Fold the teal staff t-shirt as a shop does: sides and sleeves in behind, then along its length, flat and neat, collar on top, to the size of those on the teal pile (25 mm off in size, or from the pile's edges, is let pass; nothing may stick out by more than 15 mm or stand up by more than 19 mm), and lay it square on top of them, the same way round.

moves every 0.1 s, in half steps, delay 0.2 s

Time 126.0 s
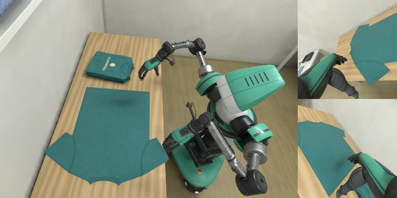C552 R523714463500600499409499460096t515488623i521606624m504606625r487607622l472604602e605694527 L556718353501600500592500540096t515512623i521394624m504394625r487393622l472396602e630698300

hold
B500500495
B500500483
B500500467
B500500452
R500500503 B500500440
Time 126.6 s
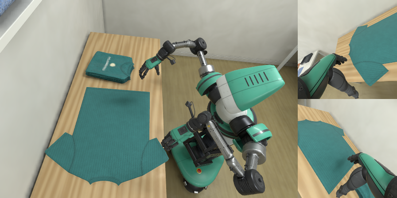C552 R524714468500600499407499463096t515488623i521606624m504606625r487607622l472604602e607694528 L554718356500600500593500537096t515512623i521394624m504394625r487393622l472396602e628698301

B500500432
B500500429
B500500430
B500500435
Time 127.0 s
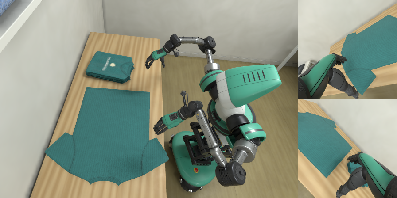C552 R535714492500600499402499479096t515488623i521606624m504606625r487607622l472604602e626694536 L544718377501600500598500520096t515512623i521394624m504394625r487393622l472396602e610698308

B500500445
L501498499 B500500460
B500500476
hold
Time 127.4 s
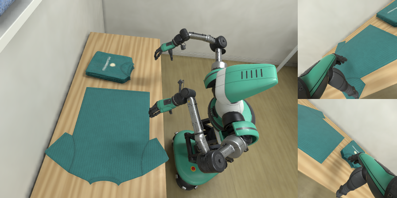C552 R550714513499600499400499497096t515488623i521606624m504606625r487607622l472604602e648694541 L539718398501600499600500503096t515512623i521394624m504394625r487393622l472396602e590698320

hold
hold
hold
hold
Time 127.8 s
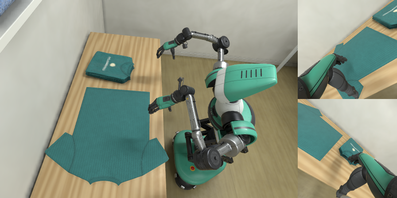C552 R553714516499600499400499499096t515488623i521606624m504606625r487607622l472604602e653694542 L539718401500600500600500500096t515512623i521394624m504394625r487393622l472396602e586698324

R497502497m500499500r500499500 L501502496m500501500r500501500
R494506492t500502501i500498501m500497500r500497500l500498501 L501504490500498500500t500498501i500502501m500503500r500503500l500502501
R488514483t500510503i500495502 L504510482500494500500t500490503i500505502
R483522478t500502501i500498501l500499500 L505516474500492500500t500498501i500502501
R475530468t500503501i500497501r500497500l500498501 L506524465500490500500t500497501i500503501r500504500l500502501
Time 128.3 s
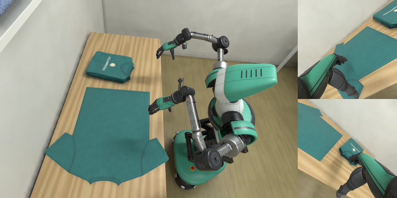C552 R552715515499600499400499499096t515489623i521605625m504604625r488604622l472603603e653694542 L539719400500600500600500501096t515511623i521395625m504396625r488395622l472397603e587698323

R471536464t500512502i500494501m500496500r500495500l500496502 L508528457500486500500t500488502i500506501m500504500r500506500l500504502
R468542461t500501500i500499500m500498500r500498500l500501500e472478492 L508534455500486500500t500499500i500501500m500502500r500502500l500499500
R467544460500500500500t500501499i500498499m500495500r500495500l500498501 L508536455500486500500t500499499i500503499m500505500r500505500l500502501
R468544461t500497498i500498499m500495500r500495500l500495502 L509538456500486500500t500503498i500502499m500505500r500505500l500505502
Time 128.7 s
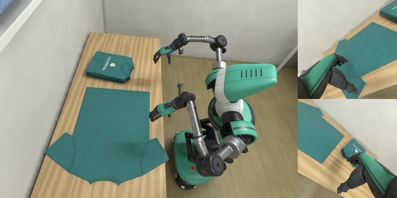C552 R546721509500600499400500500085t515499626i521598626m504601625r488600622l472600604e648692542 L540724393500600500600500509086t515501626i521402626m504399625r488401622l472400605e590701318

R468546464t500504499i500494499m500493500l501493503 L509540459500484500500t500496499i500505499m500507500
R470546465i500495500m500495500r500495500 L506542462500484500500i500505500m500505500r500505500l500505502
R471548467t500505500i500495500m500495500r500495500l500493503 L506542462500486500500t500495500i500505500m500505500r500505500l501507503
R471548467t500505500i500494500m500495500r500495500 L506542465500486500500t500495500i500506500m500505500r500505500e525514474
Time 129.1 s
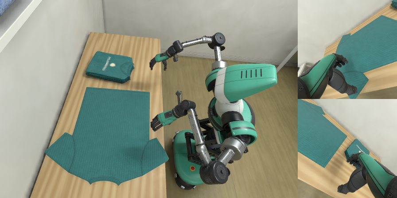C552 R539731501500600500400500500080t515499624i521594625m504595625r488595622l472595606e641687539 L542732384500600500598500520080t515501624i521406625m504405625r488405622l472404606e595705311

R472550468500500500500t500505500m500495500r500495500l500493502 L508544466500486500500t500495500i500505500m500505500r500505500l500507502
R474550469t500505500i500495500m500495500r500495500 L506546470500486500500t500495500i500505500m500505500r500505500
R474552472t500505500i500494500m500495500r500495500l500495500 L506550470499486499500t500495500i500506500m500505500r500505500l500505500
R474552472t500505500i500494500m500495500r500495500l500496500 L505550472499486499500t500495500i500505500m500505500r500505500
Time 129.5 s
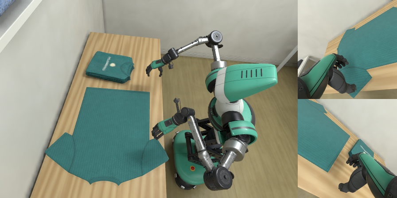C552 R533741494501600500400501500068t515505624i521588625m504589625r488589622l472587609e632681535 L543741376500600500596500530068t515495624i521412625m504411625r488412622l472413609e599709306

R475554474t500505500i500495500m500495500r500495500l500496500 L505552474500486500500t500495500i500505500m500505500r500505500l500504500
R477556475t500505500i500495500m500495500r500495500l500497500 L505554477500488500500t500495500i500505500m500505500r500505500l500504500
R478556476t500504500i500495500m500495500r500495500l500496500e454492473 L505556477500488500500t500496500i500505500m500505500r500505500l500505500
R480556478t500504500i500495500m500495500r500495500l500496500 L505558477500488500500t500496500i500505500m500505500r500505500l500504500e511514494
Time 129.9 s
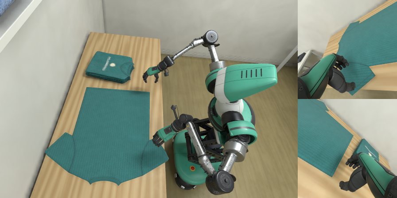C552 R528753488501600500400501500056t515511624i521581625m504583625r488582622l472582609e623678531 L545752371500600500592500539056t515489624i521419625m504417625r488418622l472418609e603713303

R481554479t500504500i500496500m500495500r500495500l500496500 L504556482500488500500t500496500i500505500m500505500r500505500l500504500
R484546482t500504500i500497500m500495500r500496500e463518492 L504546484499488501500t500496500m500505500
R487536485t500504500i500498500m500496500r500497500l500498500e472528503 L504540490500492500500t500496500m500504500
R491524492t500503500i500498500m500499500 L503526494500494500500t500497500i500502500m500501500r500501500
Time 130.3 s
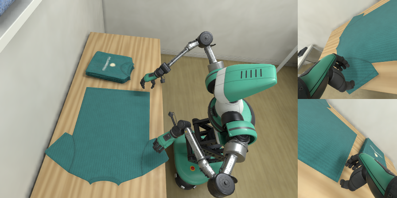C552 R523764483500600500400500500045t515516624i521575625m504577625r488576622l472577609e613678525 L545764367500600500588500547045t515484624i521425625m504423625r488424622l472423609e605717301

R496516496t501517497i500491499m500496499 L501516496t501483497i500509499m500504499
Rt500502500i500499500m500499500 L500506497t500498500i500501500m500501500
R501502499i500502500 Li500498500
hold
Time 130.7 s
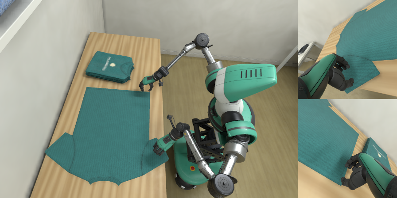C552 R521769482500600500400500500030t516526623i521569625m504573625r488574622l472576609e608682525 L546769365500600500587500550029t516474623i521431625m504428625r488426622l472424609e606719301

hold
hold
Rt500499500
R501498501
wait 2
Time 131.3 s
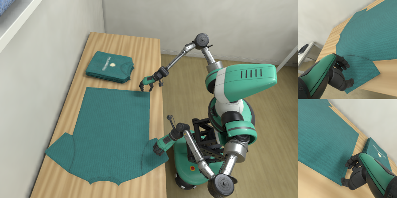C552 R521769482500600500400500500037t515521624i521573625m504573625r488574622l472576609e608682525 L546769365500600500587500550037t515479624i521427625m504427625r488426622l472424609e606719301

hold
R500506500 L501506501
R503512500 L504514501
R503522500 L504522501
R503528500 L504526501
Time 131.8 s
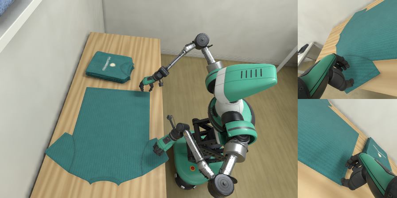C552 R522769482500600500400500500038t515520624i521573625m504573625r488574622l472576609e608682525 L546770365500600500587500550037t515479624i521427625m504427625r488426622l472424609e606719301

R503528500500498500500 L504528501
R503524500 L504526501
R501520499 L504522501
R500518500 L501516501
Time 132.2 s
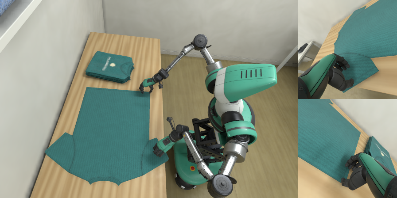C552 R522775482500600500400500500038t515520624i521573625m504573625r488574622l472576609e606684525 L547776366500600500587500550037t515479624i521427625m504427625r488426622l472424609e606721301

R500514500 L501514501
R501510501 L500512500
R503510500 L500508500
R503512500m500502501
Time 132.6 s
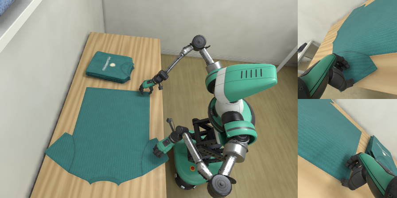C552 R522778482500600500400500500037t515520624i521573625m504572625r488574622l472576609e605685525 L547779366500600500587500550037t515479624i521427625m504427625r488426622l472424609e606723301

Ri500501501 L500502500
hold
Rm500503501
hold
Ri501502500
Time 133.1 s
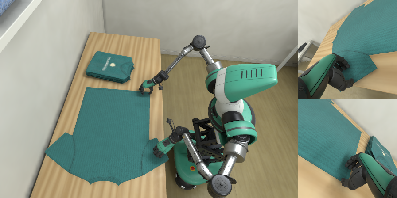C552 R522778482499600500400499500037t515520624i520572625m504572625r488574622l472576609e605686525 L547780366500600500587500550037t515479624i521427625m504427625r488426622l472424609e606723301

hold
L497498500
Ri501502501m499503501
hold
Ri501502501m500503502 L499500501
Rm500503502
Rt501500501i501503501
R501510501 L497502500
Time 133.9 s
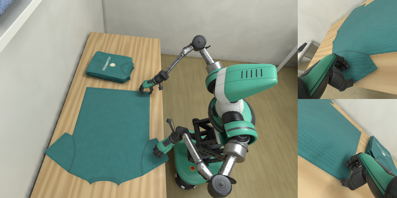C552 R522778482498600500400498500038t515520624i521573625m504573625r488574622l472576609e605686525 L547780366500600500587500550037t515479624i521427625m504427625r488426622l472424609e606723301

R501508501 L497504500
R501506501t500505499i500497500m500499500r500495500l500495500 L497504500t500495500i500502500m500501500r500505500l500505500
R499506501t501513497i499492498m500496499r500492500l500492500 L496502499t501484497i500508499m500504499r500506500l500506500
R496508502t501523494i499487497m500493498 L496502499t503470491i500515497m500508498r500506500
R496506502t503529489i499483495m500491497r500496500l500496500 L494502497t504461482i499522493m500513496r500504500l500504500
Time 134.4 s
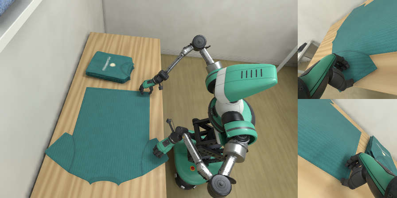C552 R522778482499600500400499500037t515521625i521573626m504573626r488573622l472575609e605686525 L547780366500600500587500550036t515478624i521427625m504427625r488427622l472425609e606723301

R497504500t504532485i500481494m501489497r500497500l500497500 L496500499t504470485i499518494m500512497r500505500l500505500
R497502500t502519491r500496500l500496500 L496498499t501488495i500510497r500506500l500506500
R496502502t502517492i500486495m500494499r500496500l500496500 L496498499t501495499i500508498m500503500r500506500l500506500
R496502502t501513494i499486496r500496500l501496500 L494500497t498524509i501494503m500493504r500499500l500499500
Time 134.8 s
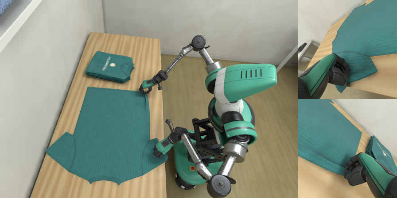C552 R521779482500600500400500500000t517546618i521560623m504563622r488566622l472568609e604686525 L546781365500600500587500550000t517447615i520442622m504440622r488434622l472432609e606723301

R496502502t501515493i499484495m500493499r500496500l501496500 Lt498519508i500493502r499500500l500501500
R494504500t501513494i499485496m500494499r500496500 L496500496t498520507i500497502m500496503r500499500l500499500
R494504500t502520490i499482493m500492498r500497500l500497500 L496500496t499504502i500498501m500499501r500503500l500503500
R494504500t502519491i499483494r500497500l500497500 L494500497t501490498i500505499m500502499r500504500l500504500
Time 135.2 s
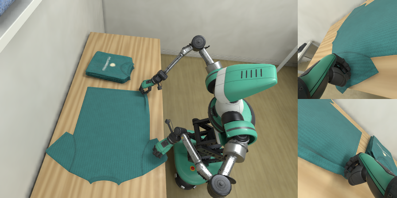C552 R520778482500600500400500500000t517547619i521560624m504561623r488560622l473562609e604686524 L545780365500600500587500550009t516462622i521438625m504437625r488437622l472435609e606723301

R494506500t503525485i499479491m501490496l500497500 L494502497t503474490i500512495m500506497
R494506500t503527484i498477490m501490496r500498500e497508503 L494502497t505463480i499520492m500510496
R496506499t502528483i496477490m501490496r500498500l500498500e499512507 L496500499t505468480i499518492m500510496r500501500
R496506502t503523486m500492497r500497500l500498500e497518509 L496498499t505478486r500501500l500501500
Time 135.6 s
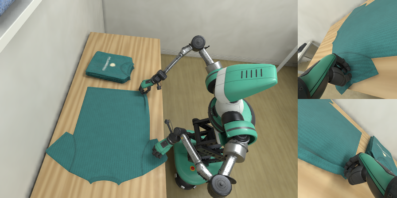C552 R519778482500600500400500500000t519546619i524560625m504559624r488557622l473559609e603686524 L544780364500600500587500550000t516456621i521442624m504439624r487441622l472439609e606723301

R497506503t504523486i493479491m500491497l500498500e499512507 L496498499t505479486i500518492m501506497r500502500l500502500
Rt505522486i497476489m501489496r500498500l500498500 Lt500516508i501497502m500497503r500502500l500503500
Rt505523485r500498500l500498500 Lt500512508i501500502m500500503r500505500l500506500
Ri495476489m502488495r500498500l500498500 Lt500510506i499502501r500505500
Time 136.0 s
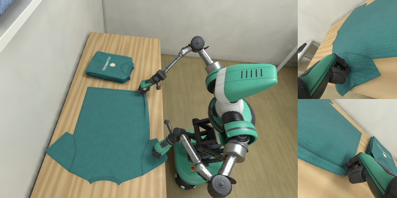C552 R518778482500600500400500500000t515553617i522558625m503557624r488554622l473556609e603688525 L543780364500600500587500550000t515446617i520442624m504444622r487442622l472440609e606723301

Lt500501502i500505500m500504501r500505500l501506500
Rt505524484l500499500 Lt500496500i500506500m500505500r500506500l501506500
Rt505525484i496475488r500499500l500499500 Li500505500m500505500r500506500
Rm500488494l500499500 Li500506500m500506500
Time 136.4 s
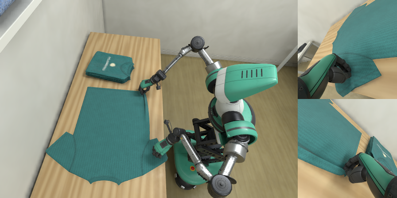C552 R518778482499600500400499500000t516553618i523556626m504556625r488552622l472554609e603688525 L543780364500600500587500550000t515457624i521443625m504444625r487448622l472447609e606723301

Rt505525483m500487494r500499500l500499500 Li500507499m500506500
Rt505525483i496474487m501487494r500499500l500499500 Lt501494498m500502499
R500508503t506526483 Lt503475490i498515494m501508496
Rl500499500 Lt506459479i497523489m501512494
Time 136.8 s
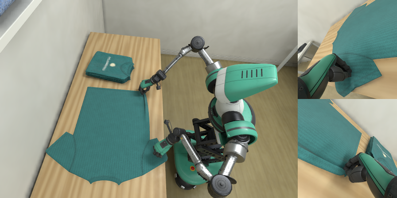C552 R518778482499600500400499500000t515553618i522557626m502556625r488551622l472553609e603688525 L543780364500600500587500550000t514457625i522447626m504450626r487453622l473451609e606723301

Lt508453471i496526486m501514492
hold
hold
hold
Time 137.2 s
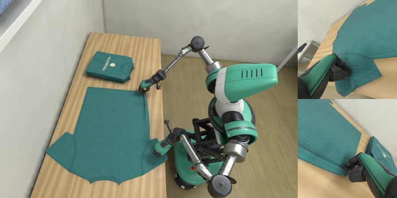C552 R518778482499600500400499500000t515554619i523557626m503557625r488550622l472552609e603688525 L544780364500600500587500550000t514453624i522450626m506451626r487453622l473451609e606723301

L499494501
L499486501499500501500t508458473m501514492r500499500
L500484503t506473485i497514493m500505496r500493501l498494501
L502486504t502503498i499495499m500488499r499484501l497484501
